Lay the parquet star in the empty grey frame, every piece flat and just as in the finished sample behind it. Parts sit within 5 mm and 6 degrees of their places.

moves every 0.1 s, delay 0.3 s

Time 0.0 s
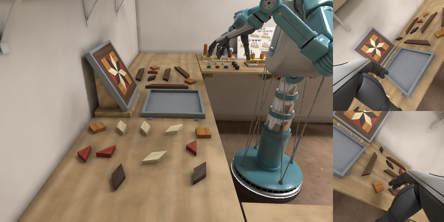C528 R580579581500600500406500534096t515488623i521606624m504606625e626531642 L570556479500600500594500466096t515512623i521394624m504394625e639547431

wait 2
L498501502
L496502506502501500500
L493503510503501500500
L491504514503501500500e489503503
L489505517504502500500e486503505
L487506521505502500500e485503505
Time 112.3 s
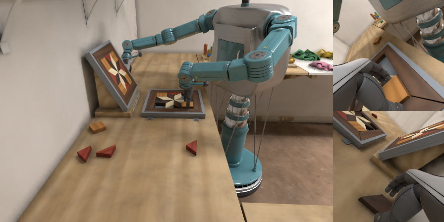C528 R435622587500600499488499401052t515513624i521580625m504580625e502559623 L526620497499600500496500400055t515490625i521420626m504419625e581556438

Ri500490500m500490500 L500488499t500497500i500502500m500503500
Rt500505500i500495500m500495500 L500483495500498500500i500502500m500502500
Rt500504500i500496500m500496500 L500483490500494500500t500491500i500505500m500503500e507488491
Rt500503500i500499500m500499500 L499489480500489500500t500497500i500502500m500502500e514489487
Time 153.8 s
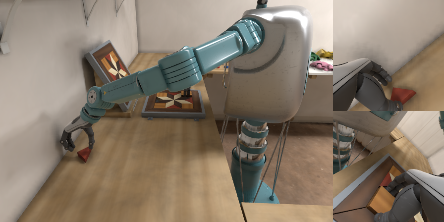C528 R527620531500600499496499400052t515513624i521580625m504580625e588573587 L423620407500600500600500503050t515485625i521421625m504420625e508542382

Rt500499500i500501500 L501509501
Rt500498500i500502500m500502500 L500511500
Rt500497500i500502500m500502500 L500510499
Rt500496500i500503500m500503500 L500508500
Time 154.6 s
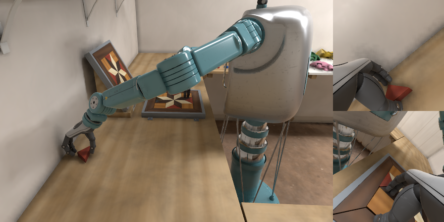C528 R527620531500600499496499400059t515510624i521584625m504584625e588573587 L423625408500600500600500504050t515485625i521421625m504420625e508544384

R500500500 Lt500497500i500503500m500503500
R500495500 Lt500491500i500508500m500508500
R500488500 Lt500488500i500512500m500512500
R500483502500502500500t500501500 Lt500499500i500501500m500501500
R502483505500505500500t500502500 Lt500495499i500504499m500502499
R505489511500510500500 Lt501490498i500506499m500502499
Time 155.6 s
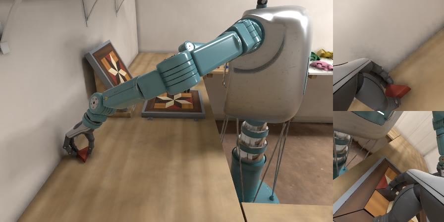C528 R528613534500600499488499401063t515507624i521585625m504586625e590571591 L423625408500600500600500504031t515475624i521431625m504428625e508544384

R512483528500527500500
R511482528500528500500 L500496500
R511483528500528500500 L500490500500501499500
R512483527500528500500 L503482502500503499500
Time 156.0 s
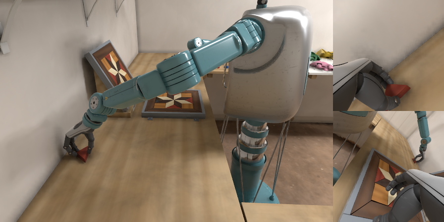C528 R533609544500600500454500411063t515507624i521585625m504586625e604570599 L423625408500600500600500504029t515474624i521432625m503429625e508544384

R512483527500527499500 L507477506500506500500
R510485523500525499500 L512477511500512500500
R508487519500522500500 L518482517500518499500
R505491513500517500500 L524490523500524499500
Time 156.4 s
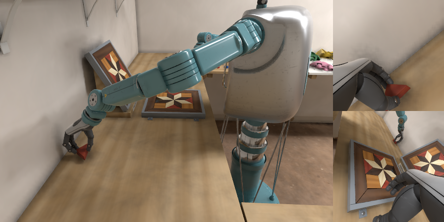C528 R537601556499600500422499437063t515507624i521585625m504586625e618565604 L423621408500600500600500502029t515474624i521432625m503429625e508542382

R503495508500512500500 L529496529500528499500
R501498504500506500500 L531500532499531498500
L531500532499531498500
L530500533500531498500
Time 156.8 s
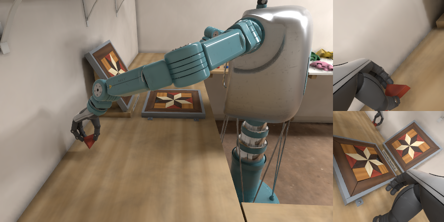C528 R541596564500600500406500465063t515507624i521585625m504586625e626561607 L431613415501600500597499477029t515474624i521432625m503429625e513537378

L529500533500531498500
L528501534500532499500
L527501535499532499500
L525500536499532499500
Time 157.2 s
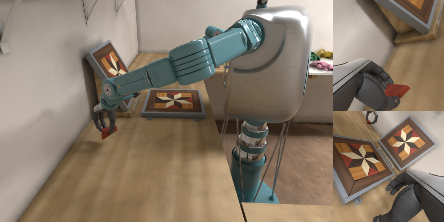C528 R541595565500600500405499470063t515507624i521585625m504586625e627561607 L444613428502600498578497437029t515474624i521432625m503429625e515535376

L525500536499531499500e487507512
L525500536499531499500
L523499536499531500500
L523501537499532500500
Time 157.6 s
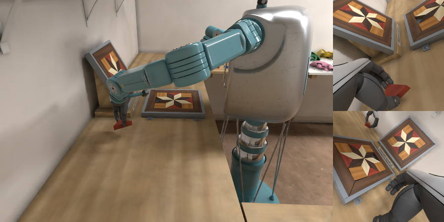C528 R541595565500600500405500470063t515507624i521585625m504586625e627561607 L455613443502600496541495409029t515474624i521432625m503429625e512538379

L522500538499531500500
L521500538499531500500
L520500538499531500500t500489498m501506498e479511533
L519500538499531500500
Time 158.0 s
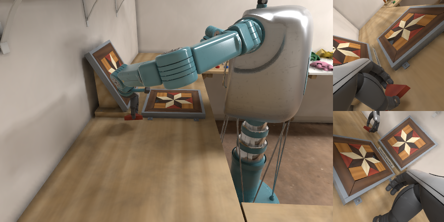C528 R541595565500600500405500470063t515507624i521585625m504586625e627561607 L466613458500600494496493400029t515474624i521432625m503429625e505542386

L518500539499531501500
L518500540499531501500
L517500540499531501500
L516500540499530501500
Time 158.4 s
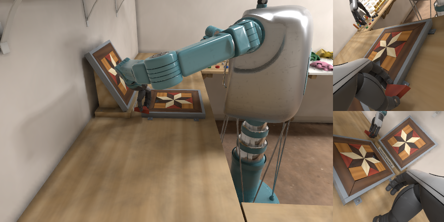C528 R541595565500600500405500470063t515507624i521585625m504586625e627561607 L474613474496600493452492413029t515475624i521432625m504430625e497547399

L516500541499530501500e489503555
L515500542499531501500
L513500541500531502500
L511502536500528502500
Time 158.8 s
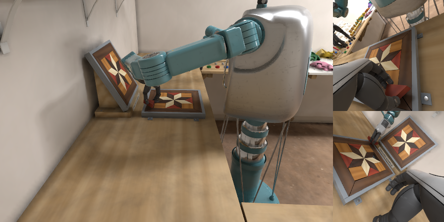C528 R541595565500600500405500470063t515507624i521585625m504586625e627561607 L481613492492599495418490443029t515475624i521432625m504430625e490552419

L509504529500524501500
L506506520500518501500
L503507512500513501500
L501505505
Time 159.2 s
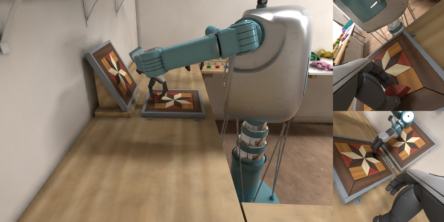C528 R541595565500600500405500470063t515507624i521585625m504586625e627561607 L487614509488599498402488484029t515475624i521432625m504430625e489552443

L500502502
L500501500500500500500
hold
hold
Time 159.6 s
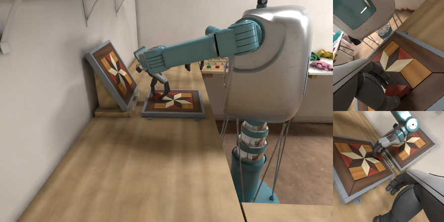C528 R541595565500600500405500470063t515507624i521585625m504586625e627561607 L489616515487599501401487504029t515475624i521432625m504430625e491553454

L500501500501502500500
L499502499501503499500
L499503499
L500504500
L502503500
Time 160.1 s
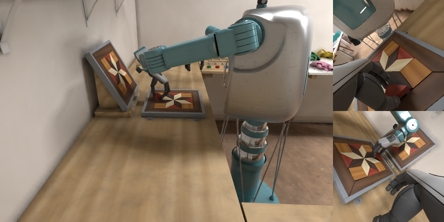C528 R541595565500600500405500470063t515507624i521585625m504586625e627561607 L489616515487599501401487505029t515475624i521432625m504430625e491553454

L503502500
L501503500500500498500
L499504500500500495500
L498505501500500492500
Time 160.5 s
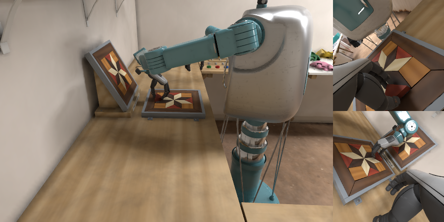C528 R541595565500600500405500470063t515507624i521585625m504586625e627561607 L489618515488599502401488507029t515475624i521432625m504430625e492554454

L497505501500500490500
L497503500499500493500
hold
hold
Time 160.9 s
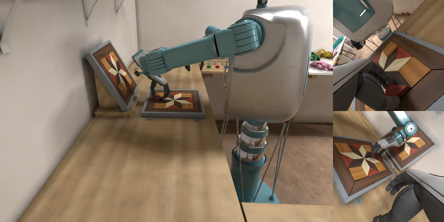C528 R541595565500600500405500470063t515507624i521585625m504586625e627561607 L489619515495600502400495507029t515475624i521432625m504430625e493556456

hold
Lt500494499i500503500m500503499
Lt500501500i500501500m500501500
Li500499500m500499500
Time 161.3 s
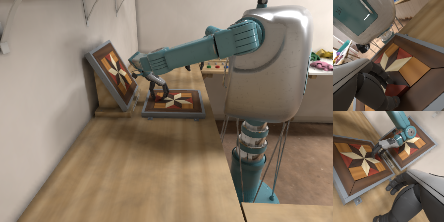C528 R541595565500600500405500470063t515507624i521585625m504586625e627561607 L488620515501600501400501507029t515475624i521432625m504430625e494556460

Lt500502500i500499500m500498500
Lt500502500i500498500m500498500
Lt500504500i500497500m500497500
Lt500504500
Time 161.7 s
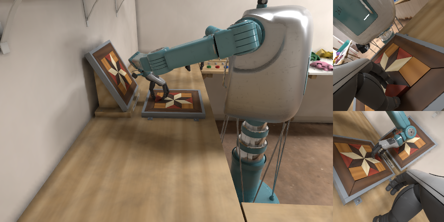C528 R541595565500600500405500470063t515507624i521585625m504586625e627561607 L489620515501600501400501507032t515476624i521430625m503428625e494556460

Lt500504500
Lt500504501m500501500
hold
L500498500i499500500
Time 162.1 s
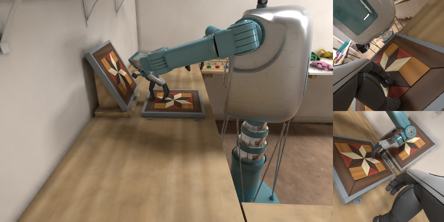C528 R541595565500600500405500470063t515507624i521585625m504586625e627561607 L488620515501600501400501507036t515478624i521428625m503425625e494556460

L500492500t500503500i500501500
L500486498500499500500t500507500i500496500m500496500
L500482496500497500500t500510500i500489500m500490500e493490487
L500486490500492499500t500514500i500484500m501485500
L500493484500486499500t500516500i500482500m501483500
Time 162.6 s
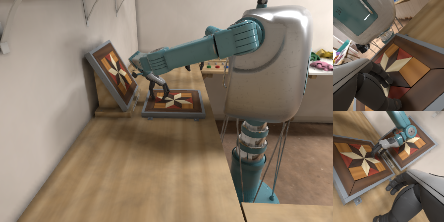C528 R541595565500600500405500470063t515507624i521585625m504586625e627561607 L488619515501600501400501507039t515481625i521428625m503426625e494556459

L500499477500479500500t501517500i500482500m500482500
L499499471500474500500t501516499i500483499m500482500
L499497467500471500500t501511498
L500493466500469500500i500495499e503493437
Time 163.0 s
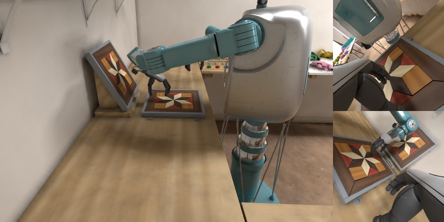C528 R541595565500600500405499470063t515507624i521585625m504586625e627561607 L488613511501600501400501495069t514495625i521411626m504411626e490554450

L500490466500469499500e507489438
L500489466500470499500e512488441
L500490466500470499500e516487444
L499490466500469500500
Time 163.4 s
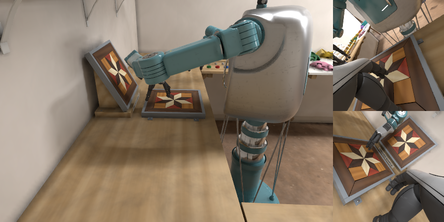C528 R541595565500600500405499470063t515507624i521585625m504586625e627561607 L488612498499600501411500455096t515511623i521394624m504394626e490553425

L500490465500469500500
L500489466500470499500
L500489466500470499500
L499490466500470499500
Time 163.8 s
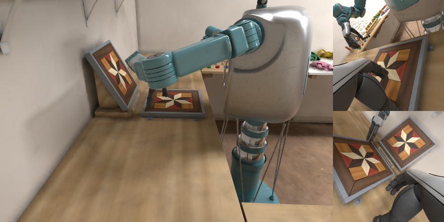C528 R541595565500600500405499470063t515507624i521585625m504586625e627561607 L488607483499600501439500420096t516512623i521394624m504393626e496547401

L499490466500469500500
L500490466500469500500
L500490466500470499500
L500490466500470499500
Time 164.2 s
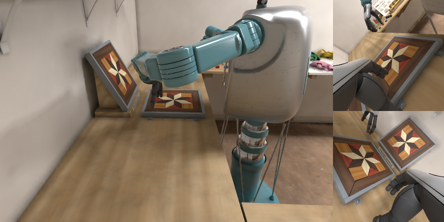C528 R541595565500600500405499470063t515507624i521585625m504586625e627561607 L488603468499600501480501402096t516512623i521394624m504393626e509538382

L500491469500471499500
L500492474500474499500e529485487
L499494480500478499500
L499496487500484500500
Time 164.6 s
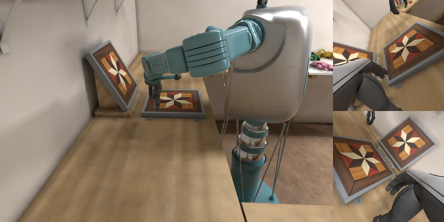C528 R541595565500600500405500470063t515507624i521585625m504586625e627561607 L487598454499600500525501403096t516512623i521394624m504393626e524527370

L500498493499490500500
hold
hold
hold
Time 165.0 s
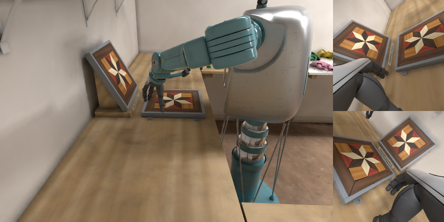C528 R541595565500600500405500470063t515507624i521585625m504586625e627561607 L487596445500600501555501416096t516512623i521394624m504393626e534522366

hold
hold
hold
hold
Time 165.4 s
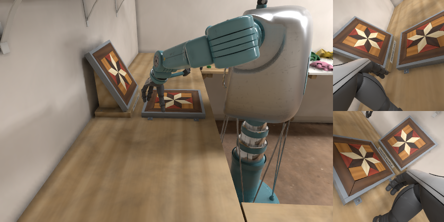C528 R541595565500600500405500470063t515507624i521585625m504586625e627561607 L487595444500600500558500418096t516512623i521394624m504393626e534522365

hold
hold
hold
hold
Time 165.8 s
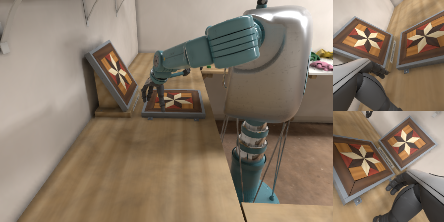C528 R541595565500600500405500470063t515507624i521585625m504586625e627561607 L487595444500600500558500418096t516512623i521394624m504393626e534522365

hold
hold
hold
hold
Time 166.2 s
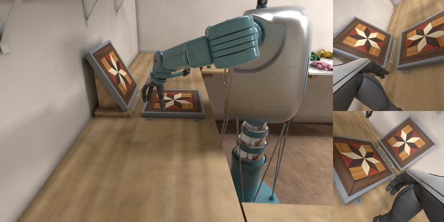C528 R541595565500600500405500470063t515507624i521585625m504586625e627561607 L487595444500600500558500418096t516512623i521394624m504393626e534522365

done
